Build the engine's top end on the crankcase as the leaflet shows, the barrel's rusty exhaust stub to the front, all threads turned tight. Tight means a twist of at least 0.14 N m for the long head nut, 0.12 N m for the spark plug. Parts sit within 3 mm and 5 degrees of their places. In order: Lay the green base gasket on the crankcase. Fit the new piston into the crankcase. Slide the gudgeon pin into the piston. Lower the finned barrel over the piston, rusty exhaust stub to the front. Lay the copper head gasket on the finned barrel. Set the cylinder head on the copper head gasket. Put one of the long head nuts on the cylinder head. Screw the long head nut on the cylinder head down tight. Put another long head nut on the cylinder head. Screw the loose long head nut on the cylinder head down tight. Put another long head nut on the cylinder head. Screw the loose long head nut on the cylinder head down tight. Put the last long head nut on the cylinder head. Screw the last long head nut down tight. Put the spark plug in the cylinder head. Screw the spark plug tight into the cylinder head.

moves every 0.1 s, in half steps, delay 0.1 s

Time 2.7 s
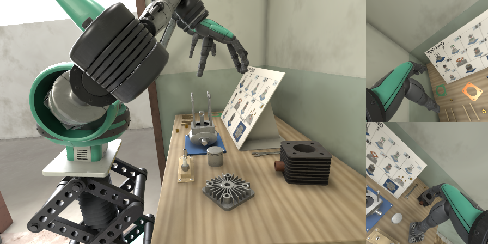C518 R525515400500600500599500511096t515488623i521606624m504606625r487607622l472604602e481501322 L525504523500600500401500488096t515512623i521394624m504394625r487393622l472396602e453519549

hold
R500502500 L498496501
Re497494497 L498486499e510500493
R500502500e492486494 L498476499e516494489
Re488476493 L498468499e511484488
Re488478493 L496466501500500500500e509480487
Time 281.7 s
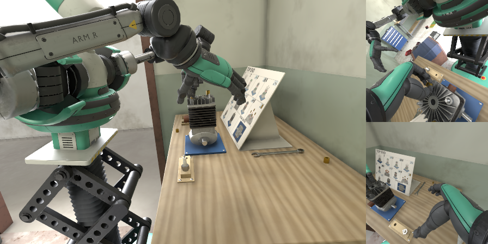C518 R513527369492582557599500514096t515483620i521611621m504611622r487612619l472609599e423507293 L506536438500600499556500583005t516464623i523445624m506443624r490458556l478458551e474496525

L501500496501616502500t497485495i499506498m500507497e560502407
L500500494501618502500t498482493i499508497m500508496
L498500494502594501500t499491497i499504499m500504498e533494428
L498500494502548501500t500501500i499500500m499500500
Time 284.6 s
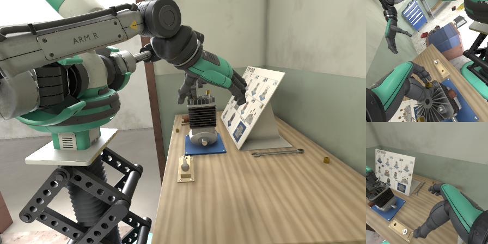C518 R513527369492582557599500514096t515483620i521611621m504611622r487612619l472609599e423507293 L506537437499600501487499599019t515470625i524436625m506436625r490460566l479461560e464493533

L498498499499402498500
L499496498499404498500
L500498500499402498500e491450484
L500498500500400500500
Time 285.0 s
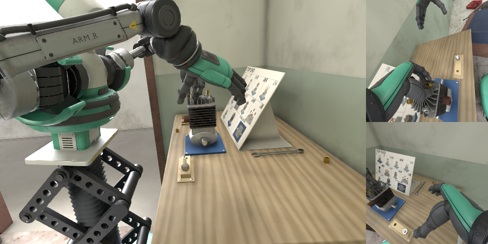C518 R513527369492582557599500514096t515483620i521611621m504611622r487612619l472609599e423508293 L506536437499600500432500573019t515470625i524436625m506436625r490460566l479461560e459487534

L500498500500398500500
L500498500500392500500e534430425
L500498500502388499500
L500498500502384499500e542432389
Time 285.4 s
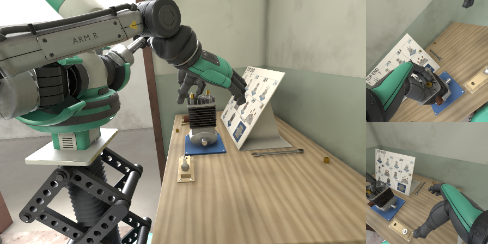C518 R513527369492582557599500514096t515483620i521611621m504611622r487612619l472609599e423508293 L506536437499600499400499497019t515470625i524436625m506436625r490460566l479461560e464470519

L499500498502384499500
L500500500502384501500t500494500i500505500m500505500e537462387
L498500501502384501500
L496500501502382501500t500495500i500505500m500505500e521482402
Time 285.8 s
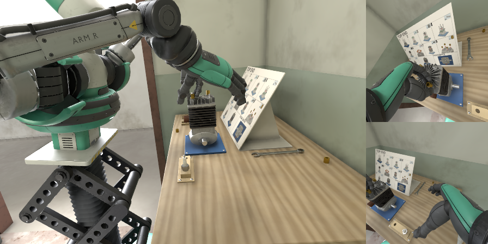C518 R513527369492582557599500514096t515483620i521611621m504611622r487612619l472609599e423507293 L506536437500600499435499424012t515467625i524440626m506440626r490460566l479461560e472462497

L496500501502384501500t500496498i500501499m500501499l500500499e510484409
L498498499501434502500t501489496i499503498m500503498r500500498l500500498
L499498498501522502500t501488496m500503498r500500497l501500497e492492507
L499500502499588502500t502485494i499507497m500505497
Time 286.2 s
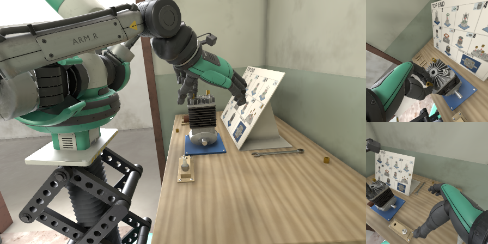C518 R513527368492582557599500514096t515483620i521611621m504611622r487612619l472609599e423508293 L506536437500600500470500405006t515463623i523441624m506443624r491460564l479461558e472460488

L499498504501612502500t502482493i499509497m500507497r500500497l501499497
L501500502500616500500t502478490i498511496m500508496r500500497
L501498502500616500500t502474487i497512495m500509495l500500498
L502498501500616500500t502473487r499500497l500500498
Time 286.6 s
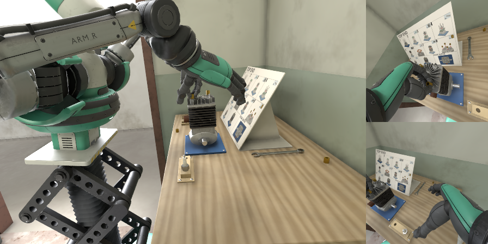C518 R512527369492582557599500514096t515483620i521611621m504611622r487612619l472609599e423508293 L506536437499600500410499457003t516462623i523442624m506445623r491460561l479460555e468463507

L502500499500616500500t502475488i498512495l500500498e463560613
L501498498498614501500t501476489m499508496r500499497l500499498
L501500498498612501500t501478490i498511496m499507496r500499498l500499498e460572589
L503500497498606501500t500481492i498509497m500506497
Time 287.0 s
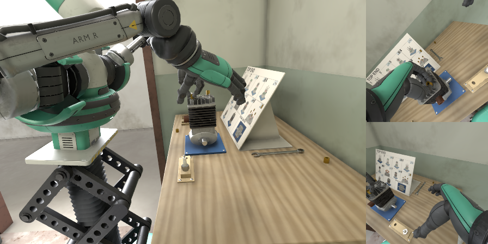C518 R513527369492582557599500514096t515483620i521611621m504611622r487612619l472609599e423508293 L506536438499600500404499527003t516462623i524443624m506444623r490459558l479460553e462473524

L503500497500600500500r500499499l500499499
L501500496498598501500t501482493l500499499e497546524
L501500496498596501500t501482493i498508497m500505498r500499499
L500500494498594501500t500483493r499499499e525526493
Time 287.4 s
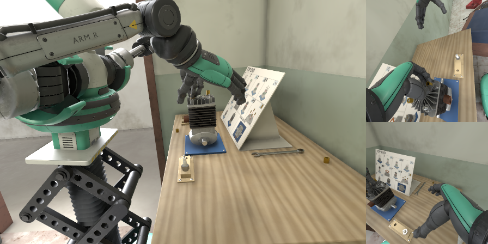C518 R513527369492582557599500514096t515483620i521611621m504611622r487612619l472609599e423507293 L506536438500600500453500588004t516463623i524443624m506445623r490458556l478459551e459487534

L498500494501598502500t500483493i498507497m500504498r499499499
L498500494501606502500
L498500494499614502500r500499500e569526450
L498500494499618502500
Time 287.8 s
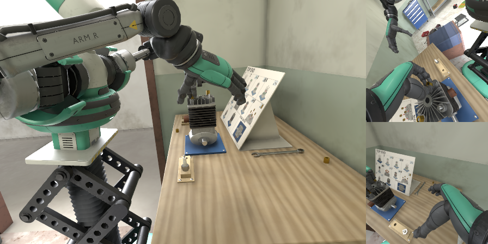C518 R513527369492582557599500514096t515483620i521611621m504611622r487612619l472609599e423508293 L507537438501600500515500599004t515463623i523443624m506445623r490457556l478458551e465491531

L498500494501618502500t500481493i499508497m500505498e576508419
L498500492501618502500t500479492i498510497m500507498
L496500495501616502500m500507497e562502406
L496498495501616502500t500480492
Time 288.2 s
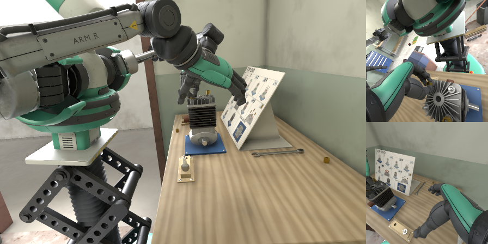C518 R513527369492582557599500514096t515483620i521611621m504611622r487612619l472609599e423508293 L507537438501600499589500546003t516462623i523443625m506445624r490457556l478458551e482494512

L496500495502596501500t500489496i499506498m500504498e537498422
L494500495502554501500t500499500i500501500m500501500
L495498497t500501500i500500499m500499500
Lt499501500i500499500m500498500
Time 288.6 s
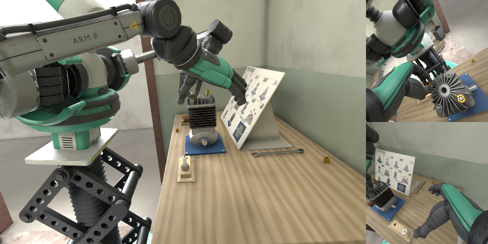C518 R513527369492582557599500514096t515483620i521611621m504611622r487612619l472609599e423507293 L507537437500600499600500503006t517464624i524442625m506445624r490457556l478458551e487494502

Lt499501500i500498500m500497500
Lt499502499i500497500m500496500
Lt499503499i500496499m500496500
Li500498500
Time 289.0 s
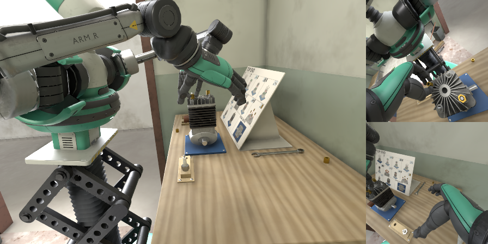C518 R513527369492582557599500514096t515483620i521611621m504611622r487612619l472609599e423507293 L506537437500600499600500503012t516467624i524438624m506440624r490457556l478458551e487494502

Li500501500m500499500
Lt500501501i500500501m500498501r500502503l501502502
L500500500t500502501i500499500m500497501r500503504l501503503
Lr500502506l500501505
Li500498500m500498501l500500504
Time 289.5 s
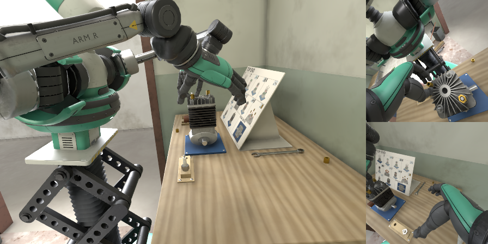C518 R513527369492582557599500514096t515483620i521611621m504611622r487612619l472609599e423507293 L506537437500600500600500503017t515470624i524437625m506437624r490459559l479461554e487494502

Ll500500502
Lr500500502l501500502
Lr500500502
Lr500500502
L500500500500478500500r500500502l500500502
